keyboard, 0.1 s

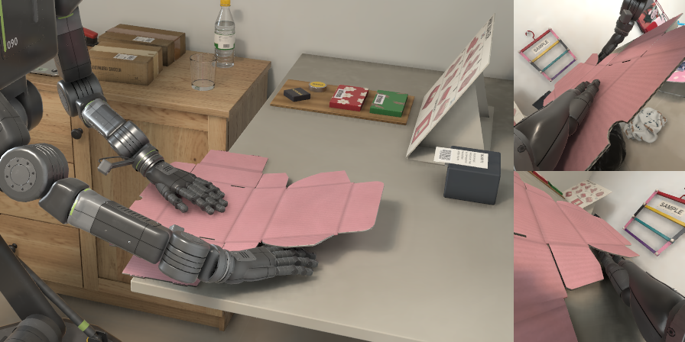R 50 883 1225, 35 92 20, 80 -40 44, 29, tips 55 104 74, 27 143 98, 5 153 102, -17 144 98, -40 123 85. L -120 892 1479, 34 91 -25, -73 42 53, 30, tips 56 -104 75, 27 -144 96, 4 -154 102, -17 -145 98, -40 -123 85. Base. Camera 1680, 2 46 89, 100 -4 0

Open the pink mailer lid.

R> index 0 -1 0 L> x1
